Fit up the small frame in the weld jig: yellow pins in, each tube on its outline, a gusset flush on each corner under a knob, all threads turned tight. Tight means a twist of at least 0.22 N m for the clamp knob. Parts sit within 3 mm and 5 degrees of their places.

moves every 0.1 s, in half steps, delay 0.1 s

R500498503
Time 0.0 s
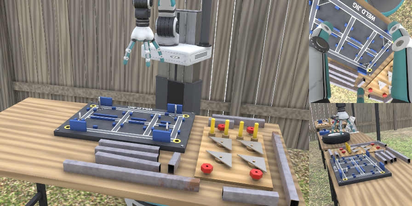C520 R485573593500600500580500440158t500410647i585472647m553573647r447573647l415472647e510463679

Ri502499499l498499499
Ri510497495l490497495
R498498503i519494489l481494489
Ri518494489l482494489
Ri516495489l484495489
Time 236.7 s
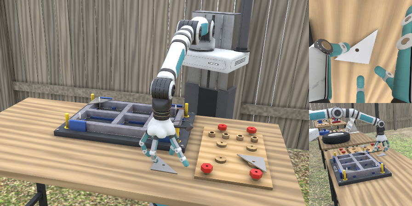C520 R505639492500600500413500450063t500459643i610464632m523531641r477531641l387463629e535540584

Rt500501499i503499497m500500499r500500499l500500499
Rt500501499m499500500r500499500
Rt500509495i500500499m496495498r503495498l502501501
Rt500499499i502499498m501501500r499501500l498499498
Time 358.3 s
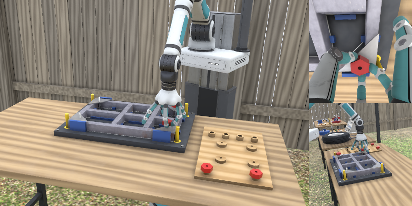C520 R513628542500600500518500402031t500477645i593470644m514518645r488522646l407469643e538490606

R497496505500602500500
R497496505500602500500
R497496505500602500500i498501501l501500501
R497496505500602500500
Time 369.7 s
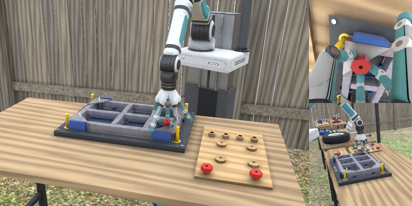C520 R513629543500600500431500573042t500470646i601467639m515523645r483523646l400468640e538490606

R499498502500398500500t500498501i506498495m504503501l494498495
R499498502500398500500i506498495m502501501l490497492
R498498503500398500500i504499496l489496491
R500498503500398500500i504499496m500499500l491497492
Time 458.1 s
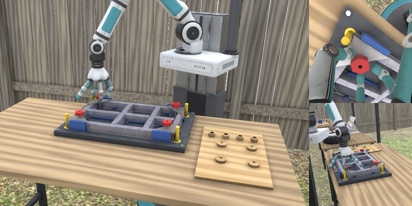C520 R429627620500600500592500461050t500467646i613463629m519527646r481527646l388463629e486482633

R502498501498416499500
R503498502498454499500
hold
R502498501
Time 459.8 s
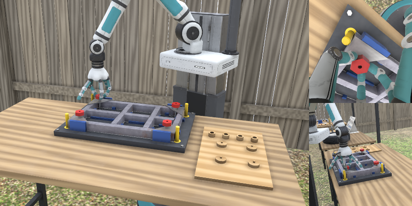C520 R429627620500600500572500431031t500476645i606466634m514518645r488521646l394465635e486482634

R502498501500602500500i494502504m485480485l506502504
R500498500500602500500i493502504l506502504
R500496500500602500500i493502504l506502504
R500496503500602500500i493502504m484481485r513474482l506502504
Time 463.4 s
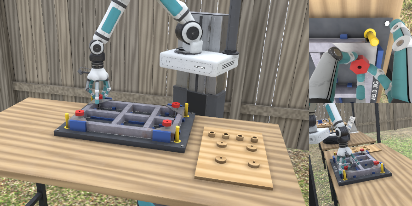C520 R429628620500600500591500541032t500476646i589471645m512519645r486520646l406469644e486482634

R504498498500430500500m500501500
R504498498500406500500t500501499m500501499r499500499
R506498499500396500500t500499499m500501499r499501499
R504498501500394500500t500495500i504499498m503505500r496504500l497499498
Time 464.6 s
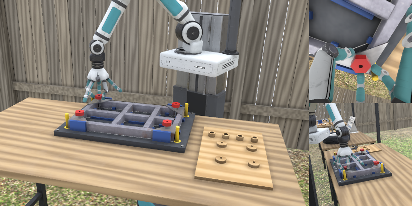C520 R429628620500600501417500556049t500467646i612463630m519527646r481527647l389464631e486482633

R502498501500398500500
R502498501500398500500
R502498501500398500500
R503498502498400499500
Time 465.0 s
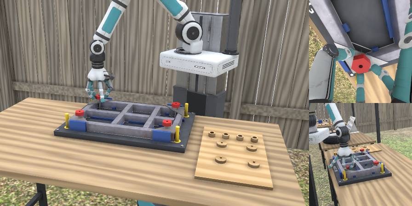C520 R429628620500600501402500481049t500467646i613463629m519527646r481527647l387463629e486482633

R503498502498400499500
R502498501499398502500
R502498501499398502500
R502498501500398500500
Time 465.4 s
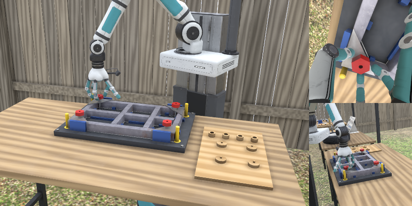C520 R429628620500600499443499418049t500467646i613463629m519527646r481527647l387463629e486481634

R502498501500398500500
R502498501500398500500
R502498501500400500500
R502498501500400500500
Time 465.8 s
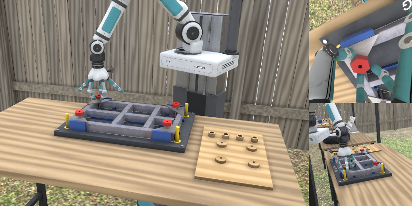C520 R429627620500600500517499401049t500467646i613463629m519527646r481527647l387463629e486482634

R502498501500398500500
R502498501499398502500
R502498501499398502500
R503498502500398500500
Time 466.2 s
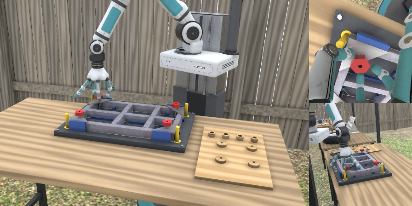C520 R429627620500600500581499441049t500467646i613463629m519527646r481527647l387463629e486482634

R502498501500398500500
R502500501500412500500
R502498501500450500500
R502498501
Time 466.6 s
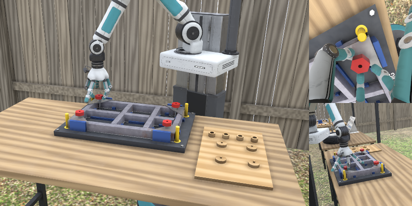C520 R429628620501600500600499506049t500467646i613463629m519527646r481527647l387463629e486482633

hold
hold
Rt500502500m500499500r501498500
R502498501500502500500t500505500m498496500r503495500
R502498501500506500500t500508500m495493500r505493500
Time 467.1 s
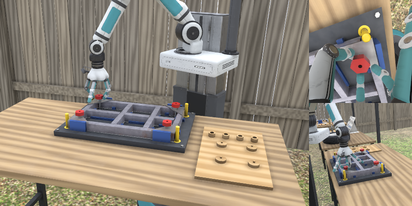C520 R429628620501600500600499507046t500469646i613463629m518526646r482525647l387463629e486482633

R502498501499508502500t500504500m495493500r503496500
R503498502499520502500t500499500m498497500r503496500
R503498502500536500500t500501500r501499500
R502498501500562500500t500511496i498501501m496494497r506492496l502501501
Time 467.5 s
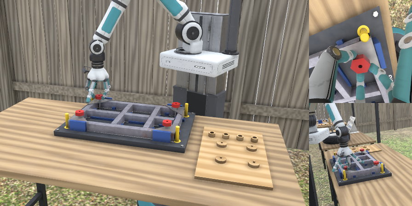C520 R429628620500600500600500495037t500472647i613463629m515520646r485521647l387463629e486482634

R502498501500588500500t500521490i496502504m491487492r510485491l504502504
R502498501500600500500t500528483i494502505m485481486r514477485l506502506
R502498501500602500500t500530480i494502505m484479484r516475482l506502505
R502498501500602500500i494502505r515475482l506502505
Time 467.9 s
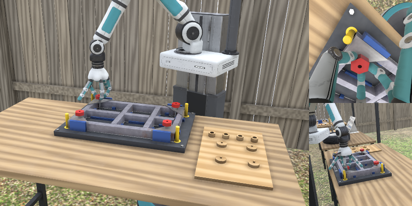C520 R429628620500600500576500435031t500476645i608465633m513518645r487521646l393465635e486482634

R500498500500602500500t500528481i494502505l506502505
R500496503500602500500i494502504m485480485
R500496503500602500500i494502504
R500498503500602500500
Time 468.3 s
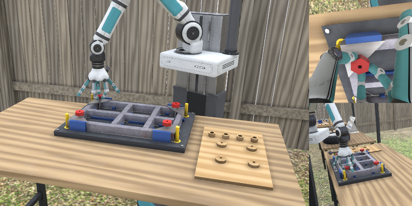C520 R429628620500600499499499400031t500477645i600468640m513518645r488521646l399467640e486482634

R500496503500602500500i494502503r514474482
R500496503500602500500
R500498503500602500500i495502503m484480484
R500496503501602498500i495502503
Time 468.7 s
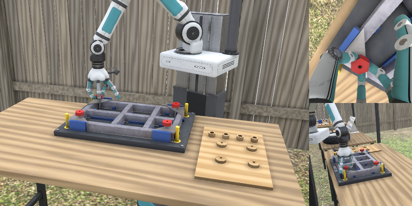C520 R429628619499600499436499423031t500477645i594469643m514518645r488521646l400468640e486482633

R502496504501602498500
R502498504500602500500
R502496504500602500500
R504496505500602500500
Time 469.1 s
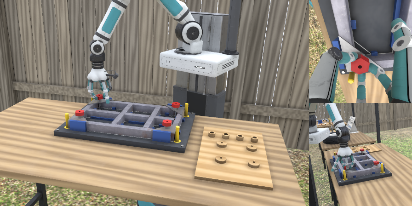C520 R429628619499600500400499490031t500477645i590471645m514518645r488521646l400468640e486482633

R504498505501602498500
R504496505501602498500
R504496505500602500500m483481485
R505496503500602500500
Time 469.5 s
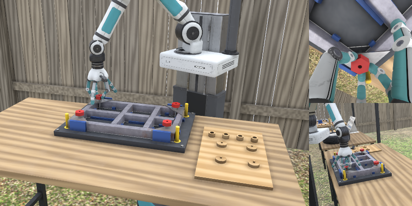C520 R429628620500600501422499563031t500477645i590471645m514518645r488521646l400468640e486482633

R505496503500602500500
R505496503500602500500
R505496503500602500500r513474482
R505496503500602500500
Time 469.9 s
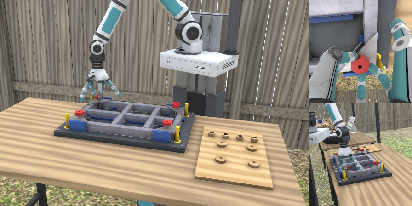C520 R429628620500600500488499599031t500477645i590471645m513518645r488521646l400468640e486482633

R506496502500602500500
R506496502498602499500
R504496501498602499500
R504496501500602500500
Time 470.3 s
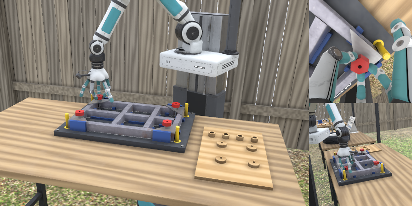C520 R429628620500600500561500579030t500477645i590471645m513518645r487521646l400468640e486482634

R504496501500592500500
R503496500500554500500
R503496500500518500500
hold
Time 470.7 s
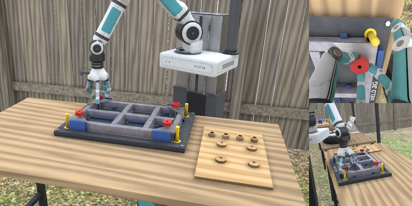C520 R429628620500600500593500537030t500477645i590471645m513518645r487521646l400468640e486482634

hold
R503496500500494500500t500520488m488486490r510481488
R503496500500488500500t500506497m496496497r503494497
R503496500500476500500t500499500m501500500r501500500
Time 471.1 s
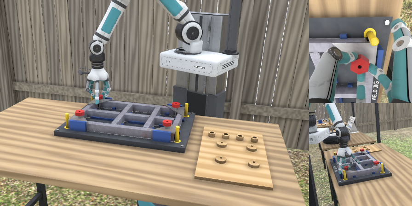C520 R429628620501600500592500539031t500476645i590471645m512519645r486521646l400468640e486482634

R504496498500460500500m501500500r500501500
R503498500500432500500m501500500
R503498500500406500500t500500499m500500499r500501499
R504498501500396500500t500498499m501502499r498502499
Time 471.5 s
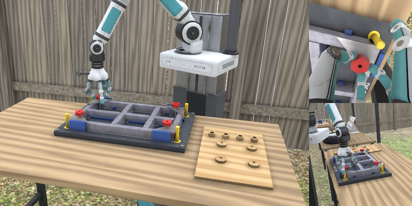C520 R429628620500600501562499578036t500474646i590471645m514520645r486522646l400468640e486482633

R504498501500398500500t500494500i508497495m504506500r496505500l495498496
R503498502500398500500t500493501i513495492m506507501l493498495
R502498501498398499500t500494501i517494488m504505502r497503501l493498495
R500498503498398499500t500498501i514496490m502502501l494498495
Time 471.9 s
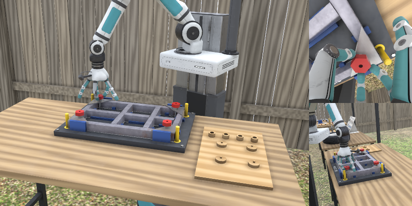C520 R429628620500600501498499600048t500467646i599468640m518526646r482526646l395466636e486482633

R500500503499398502500i510497492r499500500l496498496
R502498501499400502500t500501500i506498495r499500500l495498495
R502498501500400500500
R502498501500398500500i502499498
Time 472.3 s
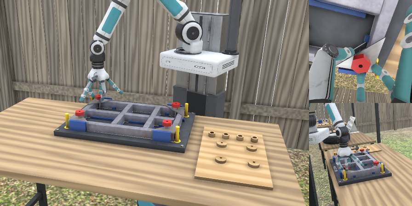C520 R429628620500600500429500571050t500466647i611464631m519527646r481527647l392465633e486482633

R502498501500398500500l497499498
R502498501500398500500
R502498501500398500500l496499496
R502498501500400500500l497499497
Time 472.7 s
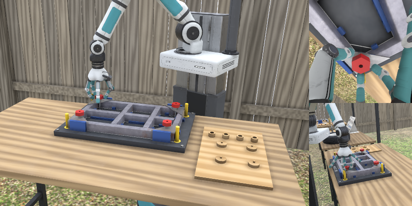C520 R429628620500600500400500500050t500467646i613463629m519527646r481527647l390464631e486482633

R502498501500400500500
R502498501500398500500
R502498501500398500500
R503498502500398500500
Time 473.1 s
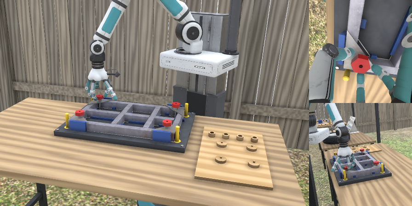C520 R429628620500600500428500430050t500467646i613463629m519527646r481527647l387463629e486482633

R503498502500398500500
R502498501500400500500
R502498501500400500500
R502500501500398500500
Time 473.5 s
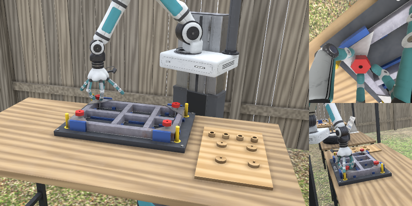C520 R429628620500600500507500400050t500467646i613463629m519527646r481527647l387463629e486482634

R502500501500398500500
R502498501500398500500
R502496501500398500500
R502498501500400500500
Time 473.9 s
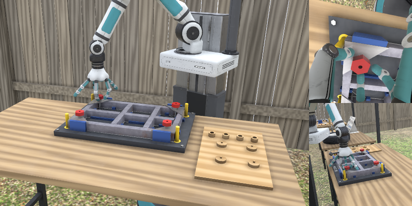C520 R429628620500600500568500427050t500467646i613463629m519527646r481527647l387463629e486482633

R502498501498400499500
R502498501498398499500
R502498501499410502500
R502498501499450502500
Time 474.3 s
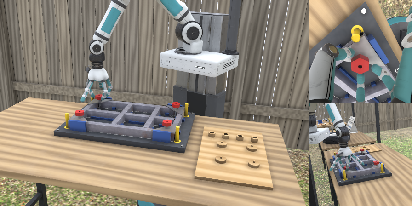C520 R429628620501600500600499494050t500467646i613463629m519527646r481527647l387463629e486482633

hold
hold
R503498502500500500500
hold
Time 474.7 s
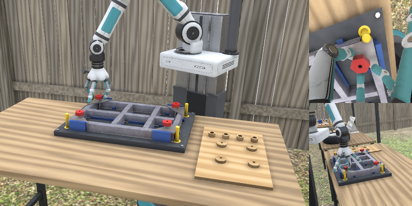C520 R429628620501600500600500508050t500467646i613463629m519527646r481527647l387463629e486482634

Rt500502500m499498500r501498500
R502498501500502500500t500505500m497495500r503495500
R502500501500504500500t500509500m495493500r505493500
R502500501500504500500t500505500m497496500r503496500
R502498501500510500500t500505500m497496500r503496500
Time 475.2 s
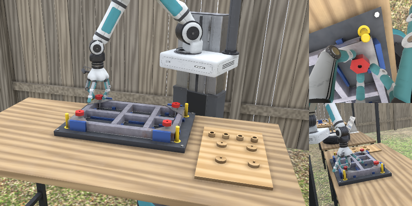C520 R429628620501600500600499506037t500473647i613463629m516521647r484521647l387463629e486482634

R502498501500522500500t500504498m498497498r502497498l501500501
R502498501500540500500t500514493i495502504m493490494r507490494l505502504
R502498501500568500500t500519490i494502505m491487492r509485491l506502505
R502498501500592500500t500522487i494502505m489486490r511482489l506502505
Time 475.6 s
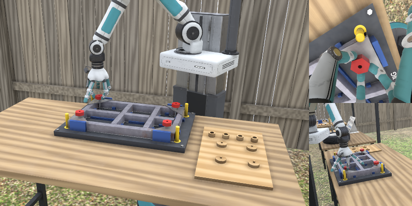C520 R429628620501600500597499474032t500476646i609465632m514518645r487521646l391465632e486482634

R502496501500602500500t500524485i494502505m487484489r512480487l506502505
R502496501502602501500t500526483i494502505m486482487r513477485l506502505
R502496501502602501500t500528481i494502504m485480485r514475483l506502504
R502496501500602500500i494502504l506502504
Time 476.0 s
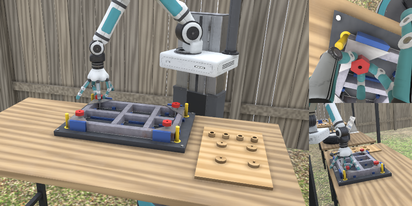C520 R429628620500600500542500409031t500477645i601467638m513518645r487521646l399467638e486482633

R502496501500602500500i494502504l506502504
R502496501500602500500i493502504l507502504
R500496503500602500500i493502504l507502504
R500496503502602501500i493502504l506502503
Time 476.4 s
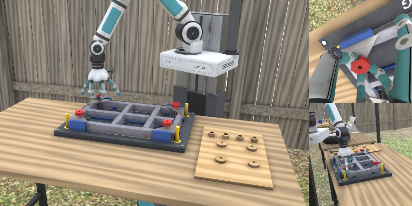C520 R429628620500600499476499403031t500477645i595469642m514518645r487521646l406469643e486482634

R500496503502602501500i495502503m484481486l505502503
R500496503500602500500
R500496503500602500500
R500496503500602500500i499500500r513474483
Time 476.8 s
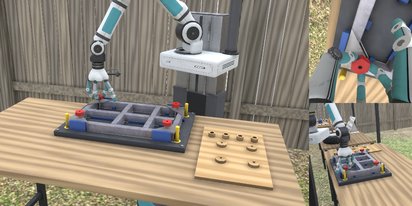C520 R429628620499600500415499448031t500477645i590471645m514518645r487521646l410471645e486482633

R502496504500602500500
R502496504501602498500
R502496504501602498500
R502496504500602500500
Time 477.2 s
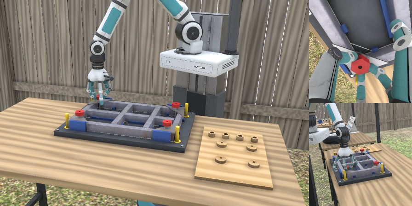C520 R429628619500600501403499523031t500477645i589471645m514518645r487521646l411471645e486482633

R504496505500602500500
R504496505500602500500
R504496505498602499500r512474483
R505496503498602499500
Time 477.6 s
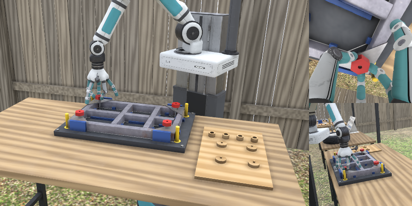C520 R429628620499600500447500585031t500477645i589471645m514518645r487520646l411471645e486482633

R505496503501602498500
R505496503501602498500
R505496503500602500500
R503496502500604500500m482483486r510473483
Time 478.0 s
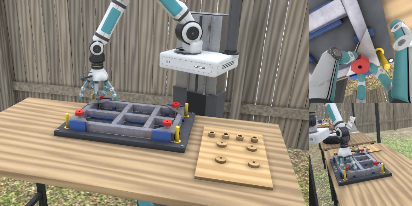C520 R429628620500600500520499598030t500476645i589471645m515516645r489521645l411471645e486482633

R503496502500604500500
R503496502500586500500m479486486r507471483
R503496502500560500500
R502498501500476500500t501528481m476489486r503468482
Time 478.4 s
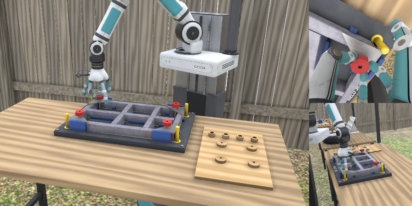C520 R429628620500600500573500568031t500477645i589471645m518514644r493523645l411471645e486482633

hold
Rt501528482m478488487
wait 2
Rt501516491m490492494r506482491
R506500499t500502499m499499499r501498499
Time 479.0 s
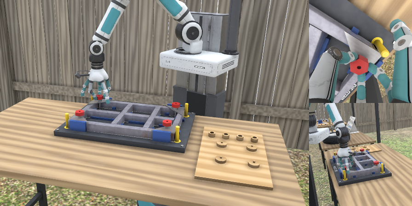C520 R428628620500600500558500581031t500476645i589471645m514516645r488522646l411471645e485482633

Rt500499500m500501500r499500500
Rr499500500
Rt500500499m499501500r499500500
Rt500499500r499500500
Rt500496500m501504500r496502500
R503496500t500492501i511496494m504509500r493504500l489496493
R503484500i513496492m504510501l484495490
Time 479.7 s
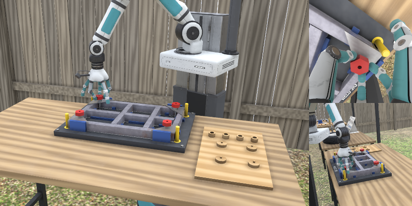C520 R429629620501600500559499581038t500472645i589471645m516520645r485524646l410471645e485482633

R502468501t500496501i513496492m503507501l484495489
R503446502i512496492m501503501l488496491
R502426501i509497494l491497493
R503412500i508498493
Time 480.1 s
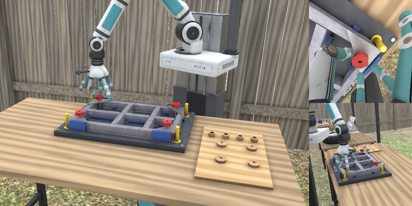C520 R429620620500600500558500581051t500466646i607465635m519528646r480528646l393465634e492477635

R502406501l496499497
R502410501i503499497
R502420501i502499498
R502442501
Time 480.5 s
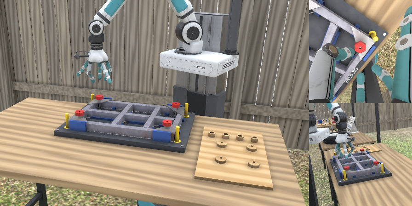C520 R429598620500600500558500581052t500466646i609465632m519528646r480528646l387464629e504469638

R502462501i504499496
R500482500
R499494502
hold
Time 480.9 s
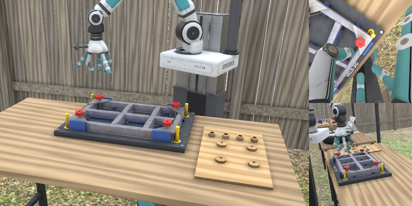C520 R429593620500600500558500581052t500466646i610465632m519528646r480528646l387464629e507468638

hold
hold
hold
hold
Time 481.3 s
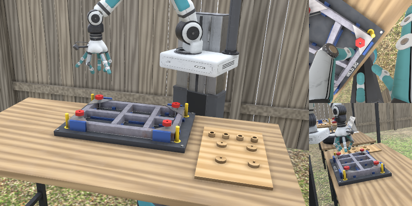C520 R429593620500600500559499581052t500466646i610465632m519528646r480528646l387464629e507468638

hold
hold
hold
hold
